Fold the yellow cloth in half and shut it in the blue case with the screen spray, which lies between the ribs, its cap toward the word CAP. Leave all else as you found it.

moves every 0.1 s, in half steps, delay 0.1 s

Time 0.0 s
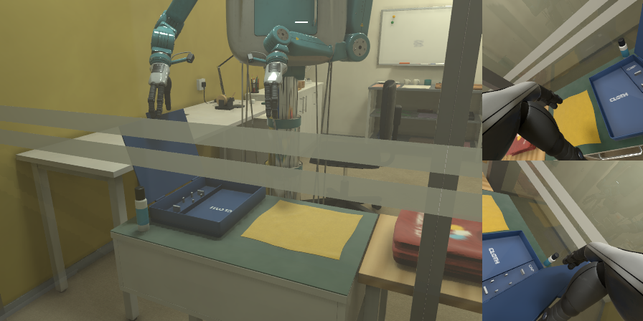C517 R442546532500600500489500401096t515488623i521606624m504606625e435484627 L523547529500600500511500599096t515512623i521394624m504394625e594505581

hold
R512486499500494500500t500506501i500494501m500494500 L506486495500502500500t500494501i500506501m500506500
R532464496500486500500t500511501i500489501m500488500 L517464487500506500500t500489501i500511501m500512500
R552450493500478500500t500511501i500488501m500488500 L532450476500510500500t500488501i500512501m500512500
R570444489500470500500t500512500i500488500m500488500 L541444468500514500500t500488500i500512500m500512500
R580454489500466500500t500512500i500489500m500488500 L548454463500516500500t500488500i500511500m500512500
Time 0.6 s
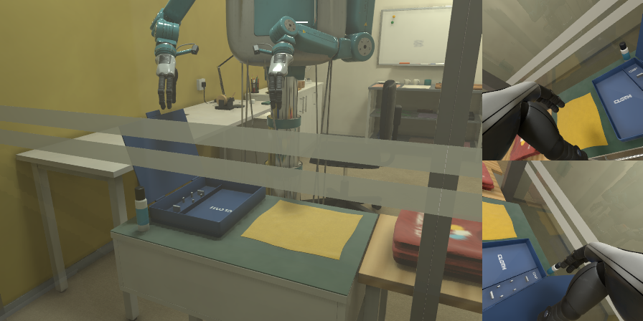C517 R452537531500600500504500400077t515501624i521591626m504593625e431482625 L528538525500600500518500598076t515499625i521409626m504407625e599505577

R584470488500464500500t500512500i500489500m500488500 L551468461500518500500t500488500i500511500m500512500
R586480487500462500500t500505500i500498500m500498500 L552480463500518500500t500495500i500502500m500502500
R587484489500462500500t501514499i500492499m500496499 L551484461500518500500t500485499i500508499m500504499e557486466
R587484489499462498500t500503500i500498500m500497500 L551484461500516500500t500498500i500502500m500503500e559484465
R587484489499462498500t500507500i500494500m500495500 L552482460500516500500t500493500i500507500m500505500
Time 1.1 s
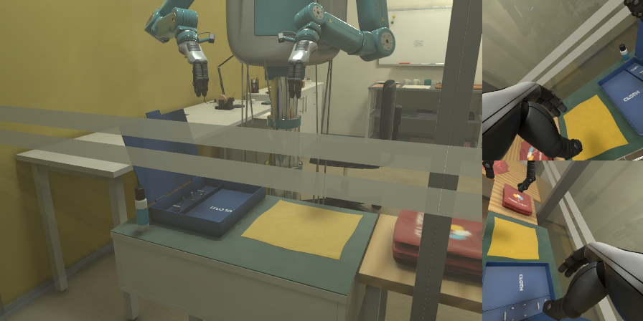C517 R475531528499600499538499407049t516517624i521579625m504582625e430485613 L542531515500600500534500594048t515482624i521421625m504418625e614503569

R587484489500462500500t499496500i500501500m500499500 L551484461500518500500t500504500i500499500m500501500
R586484487500462500500 L551484461500518500500
R586484487499464498500t500496500 L552484463502516499500
R587484489499464498500 L552484463502516499500t500502500
R587484489502462499500 L551482461500518500500
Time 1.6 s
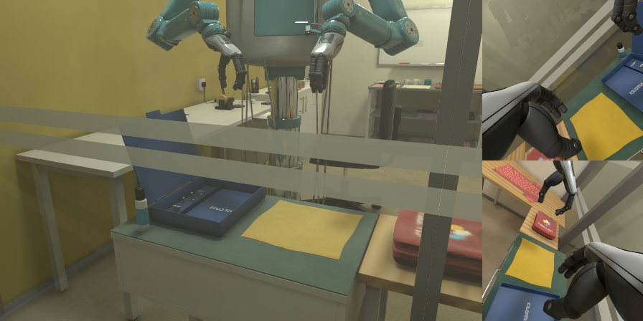C517 R498526525499600498567499426052t515513624i521580625m504581625e436492597 L556527504500600500548500587052t515486624i521420625m504419625e628496562

R586484487500462500500 L551484461500518500500
R586482487500462500500 L552484460500516500500
R587482489500462500500 L552484460500516500500
R587484489500464500500e557510433 L551482461500518500500
R587484489499464498500e561506435 L552484463500518500500
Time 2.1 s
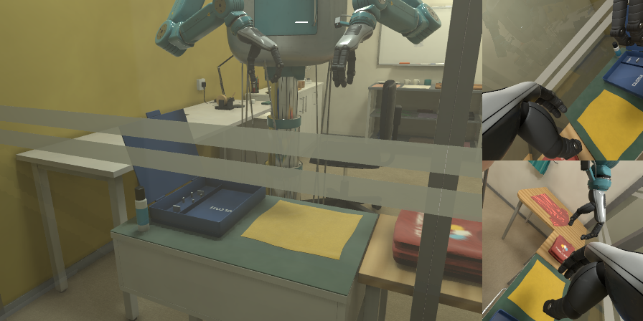C517 R521522521499600498588500453053t515513624i521580625m504581625e449496577 L569522494501600500562500578052t515486624i521420625m504419625e641487556

R587484489500462497500e561500435 L552484463501516502500
R586484487500462500500 L551484461501516502500
R584484488500462500500 L551484461500518500500
R587484489500462500500 L551484461500518500500
R587484489500464500500 L552482463500518500500
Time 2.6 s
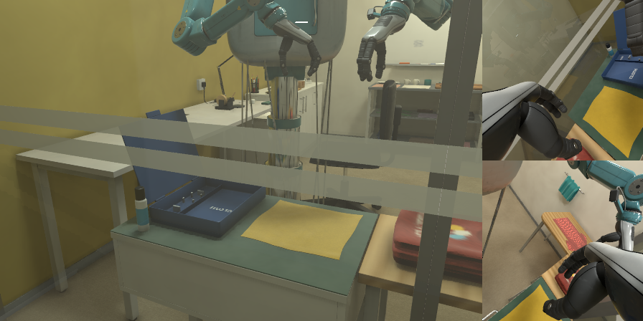C517 R545518518500600498599500487053t515513624i521580625m504581625e466493559 L583518484500600500574500567052t515486624i521420625m504419625e649477552

R587482489499464498500 L552482463500516500500
R584482488499464498500 L551484461500516500500
R585484490499462498500e573454447 L551484461500518500500
R587484489500462500500e568438440 L551484461500518500500
R586484487500464500500e569426442 L551484461500518500500
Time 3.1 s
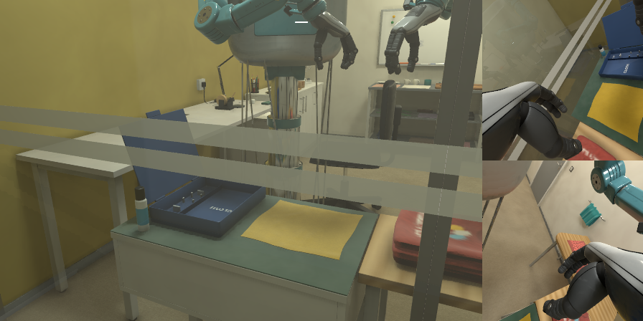C517 R568514515500600498598500521053t515513624i521580625m504581625e486482544 L596514473500600500584500554052t515486624i521420625m504419625e650471547

R578486490499466498500e569426452 L546486465500516500500
R567486492499470498500e564430466 L540486470499514498500
R545490493499482498500e547452479 L527490482499508498500
L511496491
R503500500500498500500 L502500499500500500500
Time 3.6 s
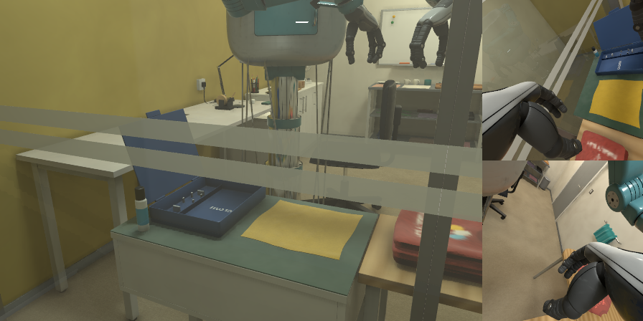C517 R583511513501600497591500542053t515513624i521580625m504581625e500467536 L605511467500600500589500546052t515486624i521420625m504419625e649468543

hold
L500500500
B500500499
B499503494
B498507486
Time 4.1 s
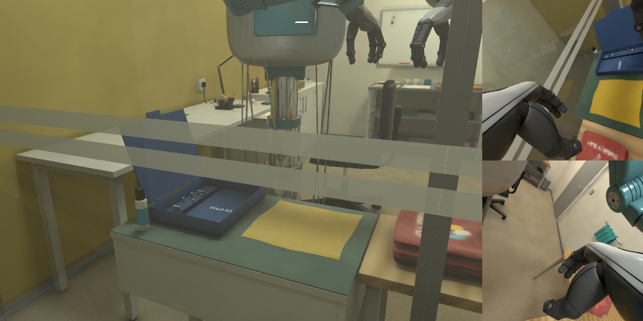C517 R582511513501600497591500541053t515513624i521580625m504581625e500467536 L604511466500600500589500545052t515486624i521420625m504419625e649468542

B497511476
B496516466
B495520457
B494523450
B494527443
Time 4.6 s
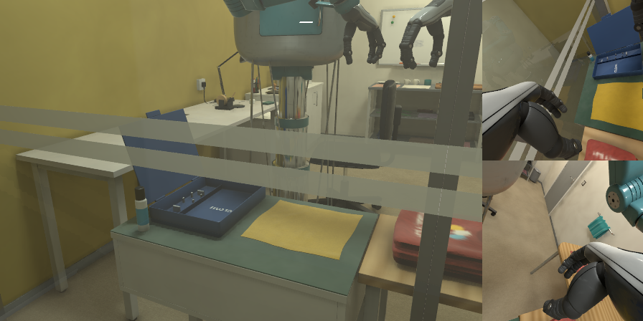C517 R579511509501600497596500528053t515513624i521580625m504581625e501467544 L595511460500600500595500532052t515486624i521420625m504419625e650468528

B493530437
R502500499 B493532431
B492534427
B492535424
B492536423
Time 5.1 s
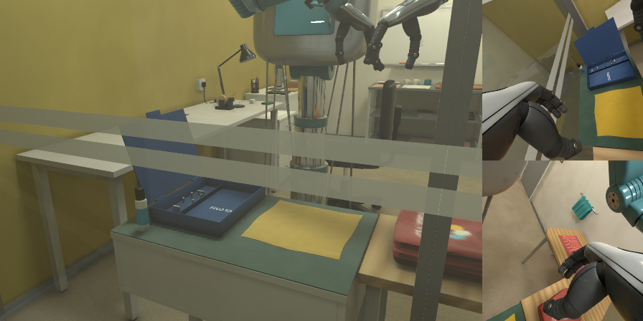C517 R573511503500600497600500501053t515513624i521580625m504581625e507467557 L574511451500600500600500505052t515486624i521420625m504419625e645468502

B492536422
B493536423
B493535425
B493534428
B493532432
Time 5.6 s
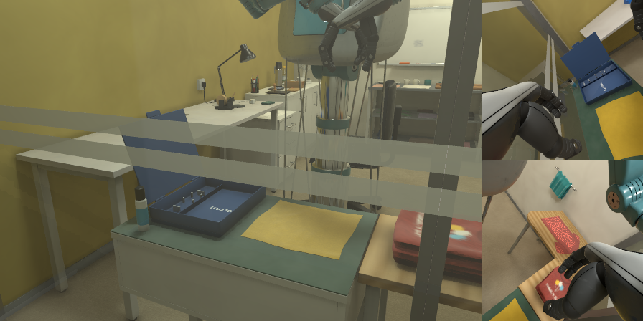C517 R563511497499600497596500472053t515513624i521580625m504581625e517467569 L550511448500600500597500476052t515486624i521420625m504419625e633468476

B493529438
B493525444
B494522451
B495519459
B497515468
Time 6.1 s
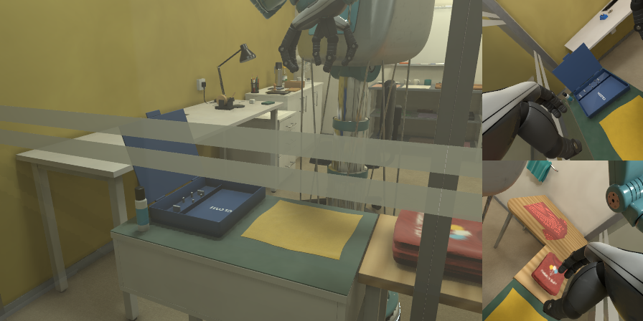C517 R557511496498600498588500453053t515513624i521580625m504581625e525467576 L533511450500600500590500456052t515486624i521420625m504419625e620468460

B498510477
B498506487
hold
hold
hold
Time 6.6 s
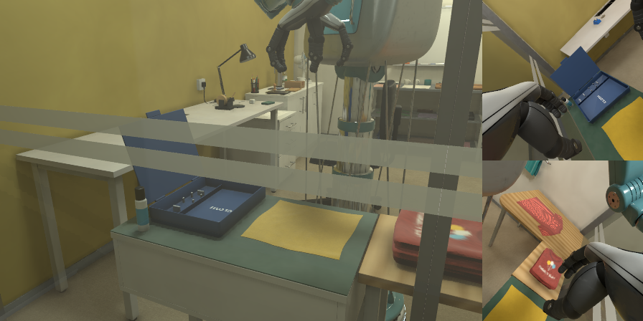C517 R555511496498600498586500449053t515513624i521580625m504581625e527467577 L529511451500600500588500452052t515486624i521420625m504419625e616468457

hold
hold
R500502500 L500502500
R500508500e503510500 L500508500e498510501
R500514500e504522499 L500516500e498518501
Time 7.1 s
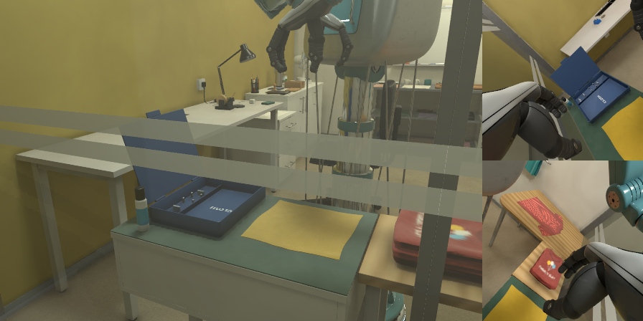C517 R555512496498600498586500449053t515513624i521580625m504581625e528468577 L529511451500600500588500452052t515486624i521420625m504419625e616469457

R500522500e504530499 L500522500e500526500
R500528500e503534500 L500526500e500532500
R500534500e503540500 L500534500e498538501
R500540500e503544500 L500540500e498542501
R502546499e503548500 L500546500e498546501
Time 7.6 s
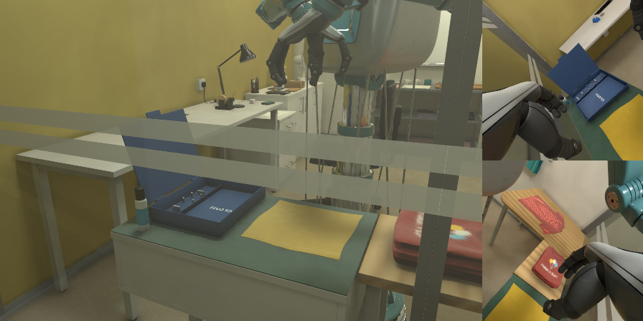C517 R555520496498600498586500449053t515513624i521580625m504581625e529478577 L529520451500600500588500452052t515486624i521420625m504419625e616478458

R500552500e504552499 L500552500e500548503
R500550500e503550500 L500550500e498546501
R500546500e500546500 L500546500e500544500
R500542500e499546498 L500542500e499544498
R500540500e499546498 L500540500e499544498
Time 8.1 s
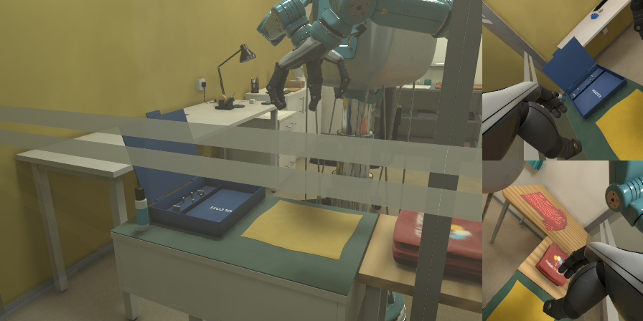C517 R555533496498600498586500449053t515513624i521580625m504581625e529491577 L529533451500600500588500452052t515486624i521420625m504419625e616490458

R500540500e499546498 L500542500e499544498
R500542500e499546498 L500542500e499544498
R500544500e499548498 L500544500e500544497
R500542500e497548500 L500542500e500544497
R500542500e497548500 L500544500e499544498
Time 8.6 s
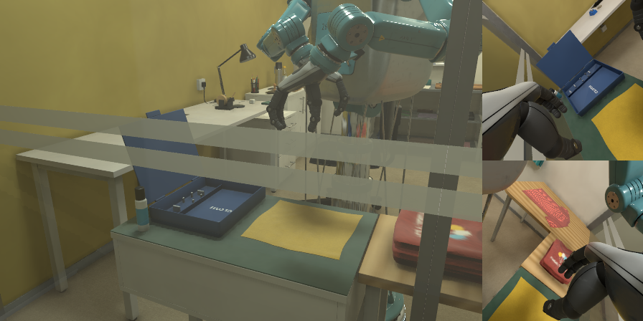C517 R555544496498600498586500449053t515513624i521580625m504581625e529503577 L529544451500600500588500452052t515486624i521420625m504419625e616502457

R500542500e497546500 L500542500e499542498
R500540500e497544500 L500540500e500542497
R500540500e496544498 L500538500e500542497
R500540500e496546498 L500540500e499542496
R500544500e496548498 L500544500e499544496
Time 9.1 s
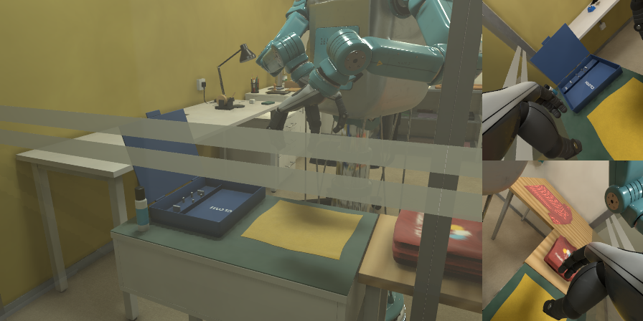C517 R555555496498600498586500449053t515513624i521580625m504581625e528515576 L529555451500600500588500452052t515486624i521420625m504419625e616514457

R500544500e496548498 L500544500e499544496
R500542500e496548498 L500542500e499544496
R500544500e496548498 L500544500e499544496
R500544500e496548498 L500544500e499544496
R500540500e494548499 L500542500e499542496
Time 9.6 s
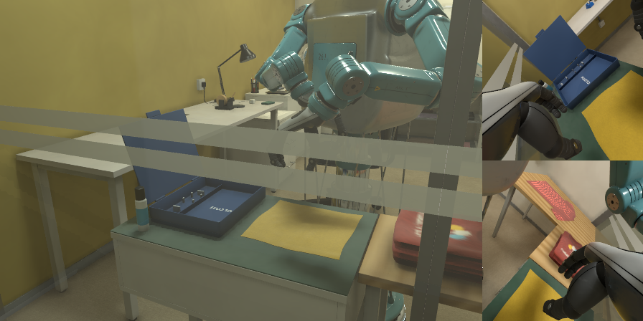C517 R555567496498600498586500449053t515513624i521580625m504581625e527528576 L529567451500600500588500452052t515486624i521420625m504419625e617525456

R500542500e494548499 L500542500e499544496
R498542501502500499500e493548498 L500542500502500499500e499544496
R500544500e493550498 L500544500e499544496
R499544498e493550498 L500544500e501544494
R500544500e494552499 L500544500e502544496
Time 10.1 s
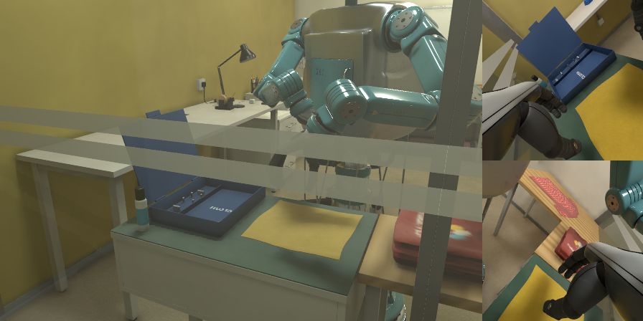C517 R555578496499600498586500449053t515513624i521580625m504581625e525541575 L529578451501600501588500452052t515486624i521420625m504419625e617537454

R500542500e494550499 L500542500e502544496
R500542500e493550498 L500542500e501542494
R500544500e492550499 L500544500e502542493
R500542500e492550499 L500542500e502542493
R500540500e492550499 L500540500e501542494
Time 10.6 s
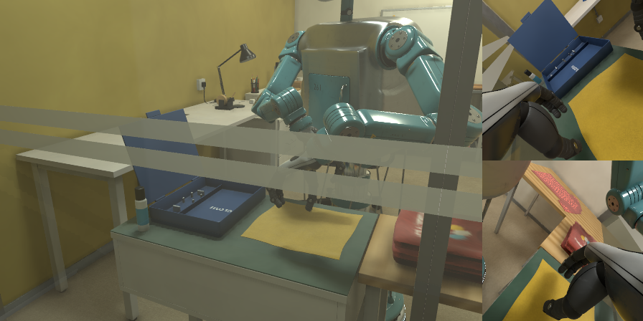C517 R555590496499600498586500449053t515513624i521580625m504581625e523555575 L529590451501600501588500452052t515486624i521420625m504419625e617548453

R500542500e492550499 L500542500e501542494
R500544500e492552499 L500544500e502542493
R500544500e492552499 L500544500e502542493
R500544500e492552499 L500542500e502542493
R500538500e490550497 L500538500e502540493
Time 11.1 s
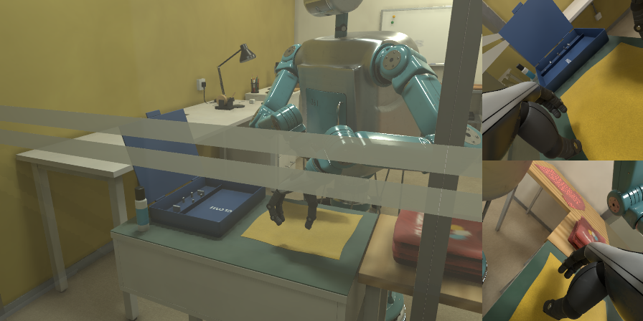C517 R555601496499600498586500449053t515513624i521580625m504581625e521568574 L529601451501600501588500452052t515486624i521420625m504419625e618560451

R500532500e489548496 L500532500e503538490
R500524500498500501500e491540495 L500524500498500501500e503530490
R500518500e493528498 L500518500e502520493
R500512500e497514500 L500510500e500510497
R500506500
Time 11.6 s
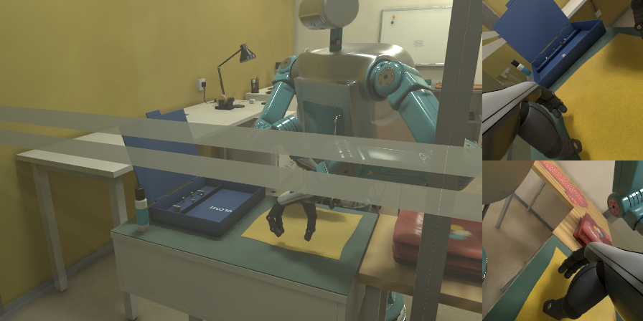C517 R555607496498600498586500449053t515513624i521580625m504581625e519577573 L529607451500600500588500452052t515486624i521420625m504419625e618566449

hold
hold
hold
R498508501 L500510503
R495520506 L496524505
R493528508 L495530506
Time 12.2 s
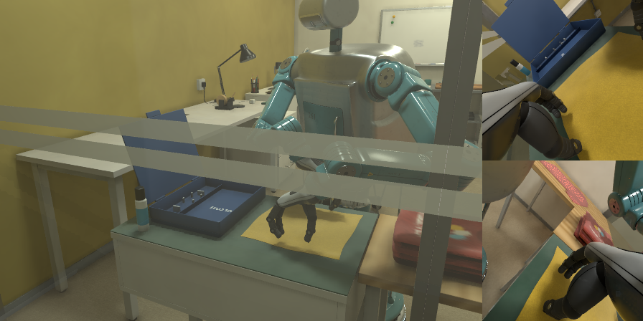C517 R555608496498600498586500449053t515513624i521580625m504581625e519578573 L529608451500600500588500452052t515486624i521420625m504419625e618567449

R495524506 L496526505
R498516504 L498518504499500498500
R500510503 L500512503
R498508501 Lm500500501
R498510501
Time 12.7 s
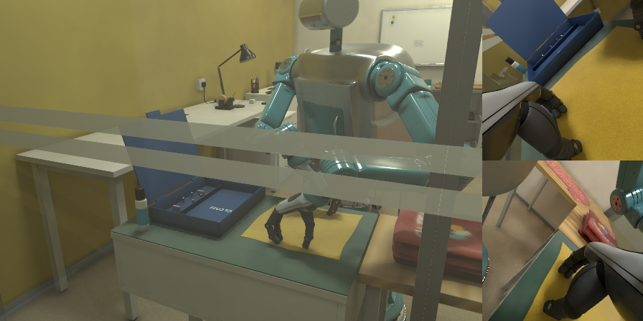C517 R554612497498600497586500448053t515513624i521580625m504581625e519580576 L528612452500600499588500452052t515487624i521421625m504420625e618569451

R498508501
Lm500499501
Li500498500
Lt500499500
Li500498501
Lm500498501
hold
Rt500504500i500498500m500498500 Lt500496500i500502500m500502501
Rt500509500i500492500m500492500 Lt500491500i500508500m500508501
Rt500513500i500488500m500488500 Lt500488500i500512500m500512500
Rt500501500m500489500 L502510499500500497500t500488500i500512500m500509500
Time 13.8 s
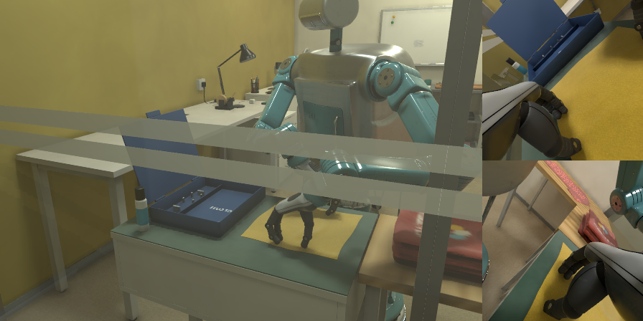C517 R554612497498600497586500448045t515516625i521577625m504573625e519580576 L528612453499600500588501452040t515480624i521427626m504424626e617569451

Rt501512498i500493499m500499499 Lt500495499i500504499m500504499
Rt502524495i500487497m500496499 Lt501484496i500511497m500510498
Rt503534491i500482495m500494498 Lt502475491i499517494m500514496
Ri500482495m500492498 L506508498t502476492i499516495m501515497
Rt502515495i499487497m500492498 Lt502487495
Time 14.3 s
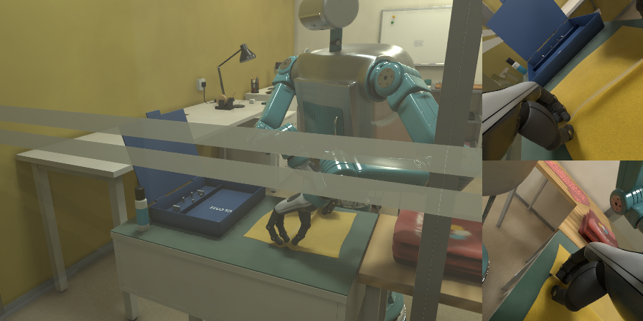C517 R554613497499600497586500449006t517542619i521560622m504565623e519580576 L528613452499600500588500452005t516458619i520444622m504433624e617569451

Rt500504499i499494499m500494499 Lt499516505i501490503m500497502
Rt500500501i500496500m500497501 Lt499510504i501495502m500496502
Rt500497502i500498500 Lt500503502i501499501m500499501
Rt500495503i500499501
Rt499494503i500500501m500500501 Lt500498500i500500501m500499501
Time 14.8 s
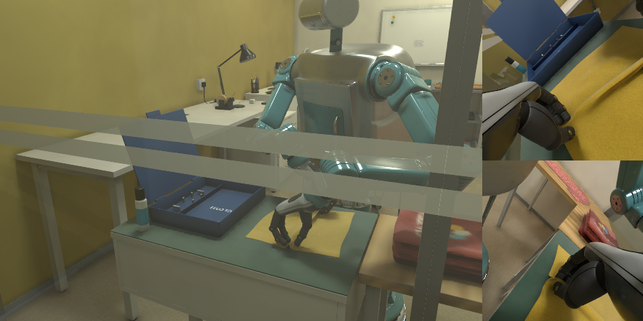C517 R554613497499600497586500449003t516542621i521558623m504559623e519580576 L528613452500600500588500452009t516463622i521441623m505438623e618569451

Rt499495502i500501501 Lt500502501i500499501
Rt499496502 Lt499503501i500498501
Rt500499501i500500501m500499501 Lt500501501i500499501
Rt501507498i500495499m500496500 Lt501491498i500505499m500502500
Rt502518493i500488496m500493498 L500506500t502481493i499511496m500506499
Rt503522490i499484494m500491496 Lt502477490i499515494m500508498
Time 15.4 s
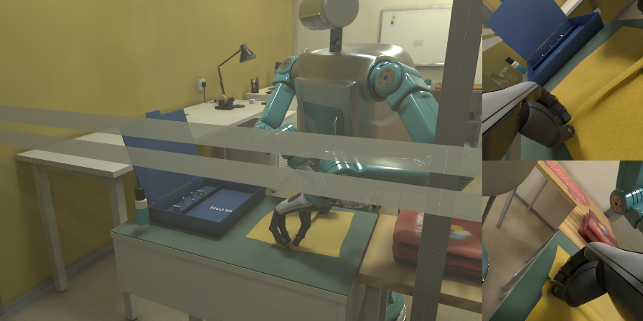C517 R554612497499600497586500449000t516542622i521557624m504557624e519580576 L528613452500600500588500452002t516458622i521444623m505439624e617569451

Rm500492496 Lt502481491m500508498
Rt502520490i499484493 Lt502481491i500514494
R497506500i500484493m501493497 Lt502480491i500515495
R497506500501500502500i500483493 Li499516494m500504498
Lt502479490m500505498
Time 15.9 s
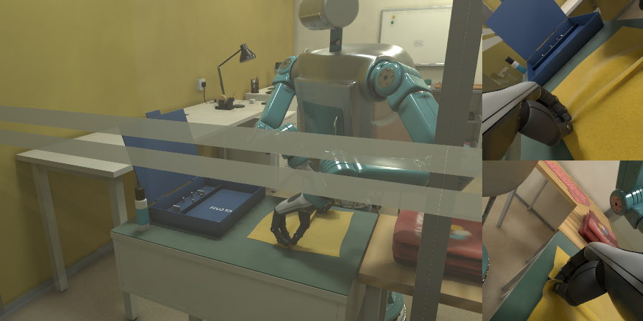C517 R554612497499600498586500449000t516543622i520556624m504555624e519580576 L528612452500600500588500452000t517458622i521444624m505444623e617569451

Rt503521490 Li498517493
Rm501492497
Lt503478490
hold
Ri501482493 Lm500504499
R497506500 L500504497i502518493
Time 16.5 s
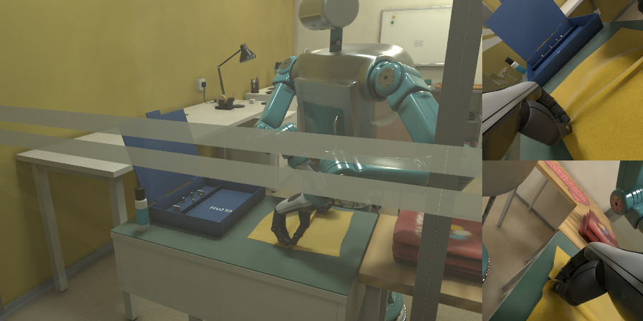C517 R554612497498600497586500449000t516543622i521556625m505554624e519580576 L528612453500600500588500452000t514458622i518444624m504445623e618569451

R497504500e489492499 Lt504477489m500505498
R498500501t502523489m500492496e483488498 L500500500
R497494502e483488498 L500494503t503476489m500506498
R495478504e478480497 L497478502i498518492
R494460502e466468496 L494460502
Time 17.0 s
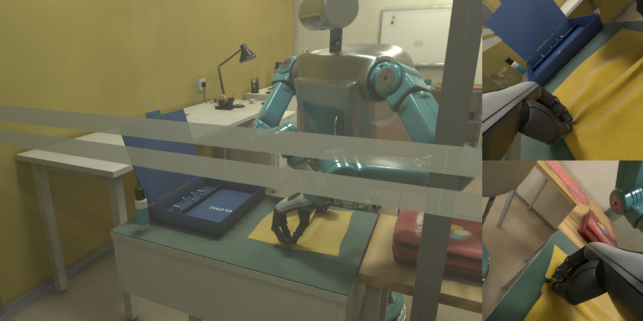C517 R553610497498600498586501449000t517544622i525555625m505553624e515576575 L528610453501600500588499452000t516456622i524446624m504446624e617568450

R491442505e457454493 L492440503t503477489m501506497
R489430506e450444491 L488428504t503478489i493512495m501507497
R486420505e450434491 L486420505
R486420505e453428491 L486420505t503478489
R489430506e461432495 L488426504t503477489i493513494
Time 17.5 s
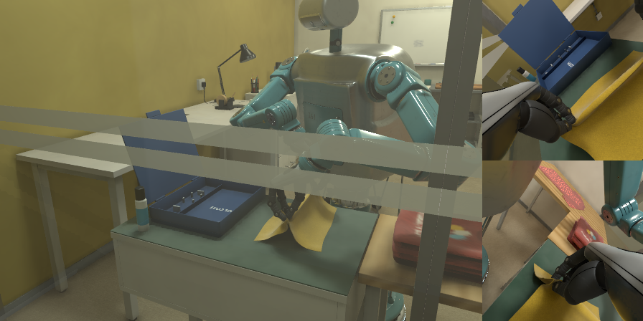C517 R550591498498600498586501449000t517544622i525555625m505553624e503561573 L525592455501600500588499452000t515454622i526450624m504446624e613563447

R491444505e472444496 L491440505i494513493m500508496
R495466504e486468498 L494464502i496516492
Rm500492496e494490499 Li498518491
Li496516492
hold
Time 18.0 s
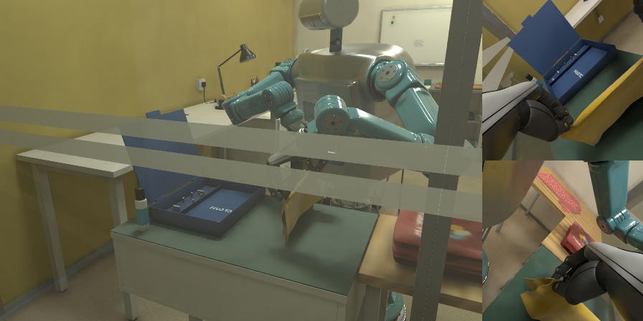C517 R549584499498600498586501449000t517544622i525555625m505553624e499553572 L524584456501600500588499452000t513453622i522449625m503446624e610561446

hold
hold
hold
hold
hold
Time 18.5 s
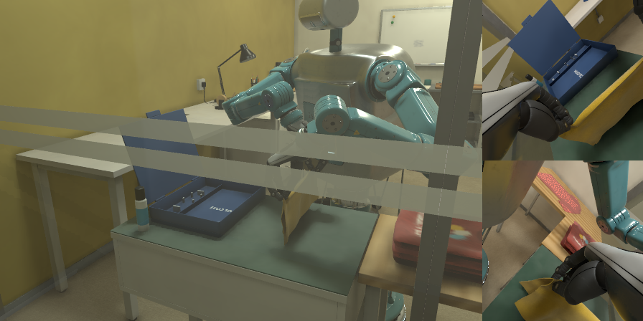C517 R548584499498600498586501449000t517544622i525555625m505553624e499553572 L524584456501600500588499452000t513453622i522449625m503446624e610561446

hold
hold
hold
hold
hold
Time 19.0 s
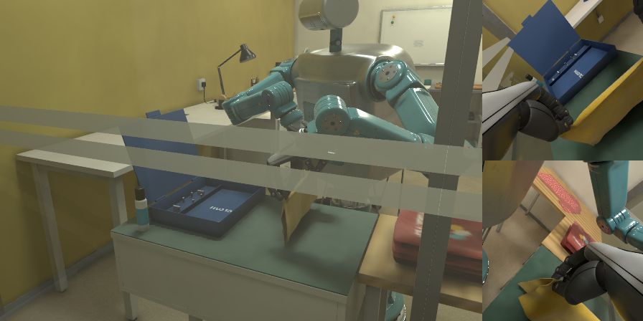C517 R548584499498600498586501449000t517544622i525555625m505553624e499553572 L524584456501600500588499452000t513453622i522449625m503446624e610561446

hold
hold
hold
hold
hold
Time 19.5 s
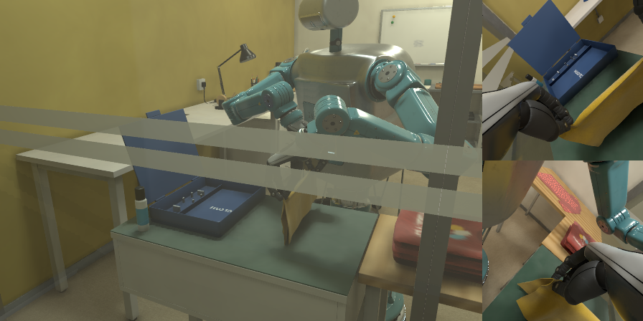C517 R548584499498600498586501449000t517544622i525555625m505553624e499553572 L524584456501600500588499452000t513453622i522449625m503446624e610561446

hold
hold
hold
hold
R477504510e481486515 L476500505500498500500
R453506521e460472533 L452502517
